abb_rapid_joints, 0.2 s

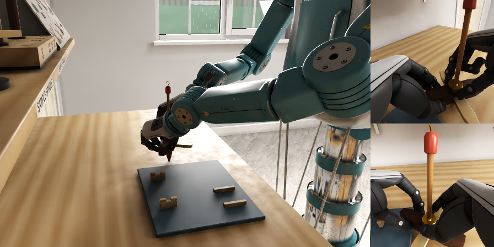R joints 15 30 -45 103 3 -42 91, 469 -87 74, 21 64 -74, 94 -34 -2, 9, tips 13 30 124, 16 63 125, 7 45 63. L joints 50 17 -76 68 71 -27 25, 486 -52 60, -25 -54 -81, -91 42 0, 20, tips 16 -28 124, 24 -63 126, 7 -63 125. Torso joints 398. Base. Camera 582 716 388, -18 -93 -33, -98 19 1
T_ROB_R: MoveAbsJ [15.3,29.8,-44.6,102.9,2.7,-42.3,91.5], vmax, fine, tool0;
T_ROB_R: g_MoveTo 9.5;
T_ROB_R: Set_thumb [13.3,29.5,124.1];
T_ROB_R: Set_index [16.1,63.1,125.4];
T_ROB_R: Set_middle [6.7,44.8,62.6];
T_ROB_L: MoveAbsJ [50.3,16.5,-76.2,67.8,71.2,-26.9,25.3], vmax, fine, tool0;
T_ROB_L: g_MoveTo 20.0;
T_ROB_L: Set_thumb [15.7,-28.4,124.3];
T_ROB_L: Set_index [23.8,-63.3,125.5];
T_ROB_L: Set_middle [6.9,-63.4,125.5];
Set_torso [398.5];
Set_base [0.0,0.0,0.0];

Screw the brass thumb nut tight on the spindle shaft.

T_ROB_R: MoveAbsJ [12.3,25.8,-41.7,104.2,-4.2,-47.8,94.9], vmax, fine, tool0;
T_ROB_R: g_MoveTo 0.0;
T_ROB_R: Set_thumb [17.3,52.5,116.1];
T_ROB_R: Set_index [19.2,41.1,116.4];
T_ROB_R: Set_middle [6.7,44.6,63.3];
T_ROB_L: MoveAbsJ [49.3,17.4,-75.8,70.2,65.0,-26.7,32.1], vmax, fine, tool0;
T_ROB_L: g_MoveTo 5.5;
T_ROB_L: Set_thumb [17.5,-53.2,115.8];
T_ROB_L: Set_index [21.6,-49.5,121.2];
T_ROB_L: Set_middle [5.9,-50.5,120.1];
